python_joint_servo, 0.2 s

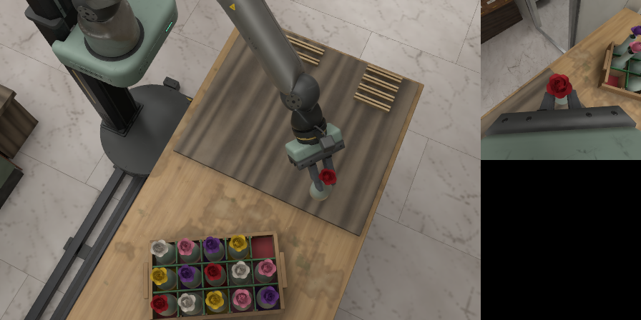R joints -7 38 -25 90 -15 18 43, 716 -187 1013, 53 -41 -74, -61 -79 0, 21. Torso joints 520. Base. Camera 665 -517 1946, -14 30 -94, 91 42 0
arm.servo_j([-0.130, 0.657, -0.436, 1.577, -0.262, 0.307, 0.750])
arm.gripper.move(0.021)
torso.move(0.520)
base.move(0.000, 0.000, 0.000)

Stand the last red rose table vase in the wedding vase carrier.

arm.servo_j([-0.120, 0.669, -0.513, 1.556, -0.243, 0.369, 0.808])
arm.gripper.move(0.000)
